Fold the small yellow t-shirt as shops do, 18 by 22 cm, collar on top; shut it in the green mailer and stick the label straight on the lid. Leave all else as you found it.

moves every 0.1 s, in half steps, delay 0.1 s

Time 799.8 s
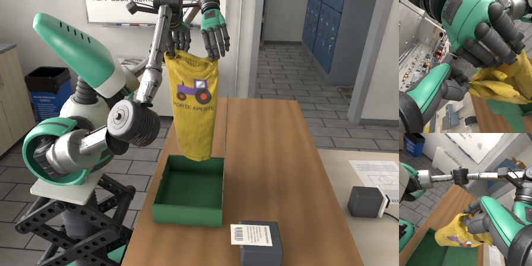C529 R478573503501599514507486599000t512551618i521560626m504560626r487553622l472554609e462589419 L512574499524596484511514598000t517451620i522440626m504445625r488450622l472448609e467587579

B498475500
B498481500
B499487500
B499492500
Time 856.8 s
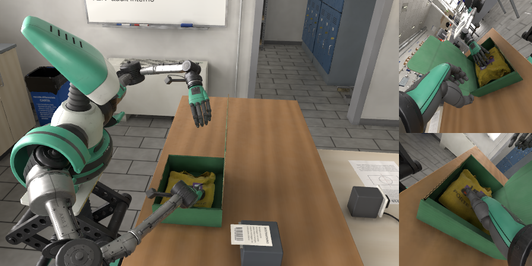C529 R490696460500600509509491599030t556604574i527645595m504654602r482645597l460623585e436650367 L500648531519596481495520598040t515480625i521425625m504426625r487425622l473424609e424625609

R503458508
R505466513
R503480522504502501500
R506494530508506499500
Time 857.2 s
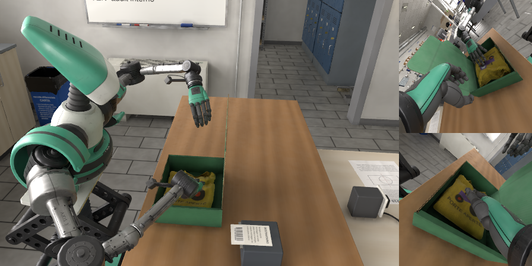C529 R490688462500600509509491599030t556604574i527645595m504654602r482645597l460623585e438648367 L500648531519596481495520598040t515480625i521425625m504426625r487425622l473424609e424625609

R508504542512508498500
R512506553512508498500
R512508559512508498500e523516524
R512510557514508497500
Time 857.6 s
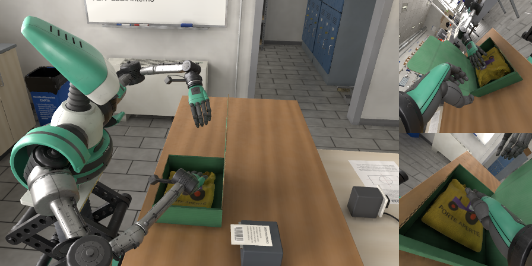C529 R493689471502599517514483598030t556604574i527645595m504654602r482645597l460623585e441651371 L500648531519596481495520598040t515480625i521425625m504426625r487425622l473424609e424625609

R510512547514506497500
R509516537512506498500
R507524525
R504534518
